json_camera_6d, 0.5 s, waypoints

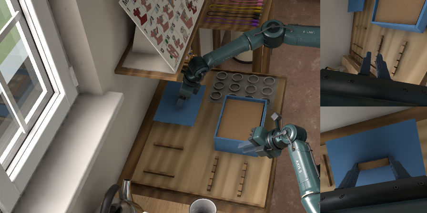R 81 -29 1869, -28 57 77, 29 -72 63, 69. L 285 141 1578, -59 26 77, 72 60 35, 14. Base. Camera 1428, -11 -68 -72
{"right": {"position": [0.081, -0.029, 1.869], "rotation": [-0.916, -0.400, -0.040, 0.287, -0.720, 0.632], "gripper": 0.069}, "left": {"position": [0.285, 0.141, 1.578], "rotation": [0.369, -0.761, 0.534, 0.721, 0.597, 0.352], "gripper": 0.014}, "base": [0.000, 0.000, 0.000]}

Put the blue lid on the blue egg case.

{"right": {"position": [0.145, -0.035, 1.809], "rotation": [-0.916, -0.399, -0.035, 0.286, -0.715, 0.638], "gripper": 0.058}, "left": {"position": [0.286, 0.141, 1.578], "rotation": [0.368, -0.761, 0.534, 0.722, 0.596, 0.352], "gripper": 0.014}, "base": [0.000, 0.000, 0.000]}
